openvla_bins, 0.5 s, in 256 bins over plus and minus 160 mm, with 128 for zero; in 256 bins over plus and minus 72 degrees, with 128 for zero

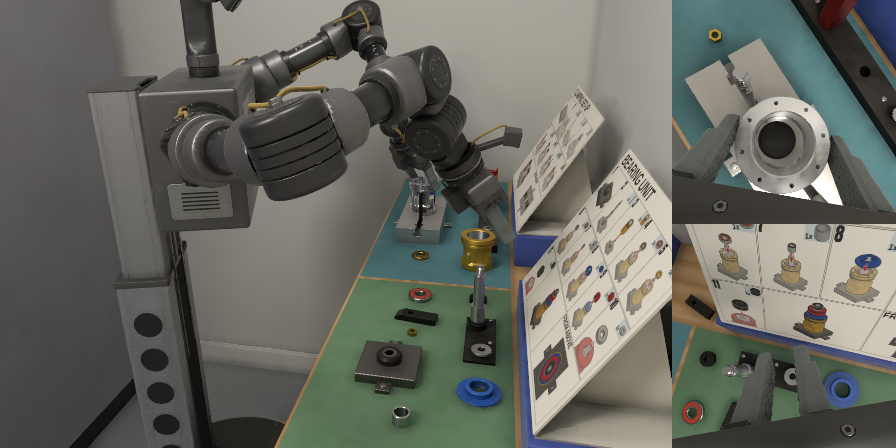R 260 11 919, 57 72 40, 19 36 -91, 19. L 232 -112 1543, 45 70 55, 51 30 -80, 77. Base. Camera 608, -4 -93 -37

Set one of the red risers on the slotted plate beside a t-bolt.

128 128 128 128 128 128 43 124 117 121 128 128 128 195 128 128 128
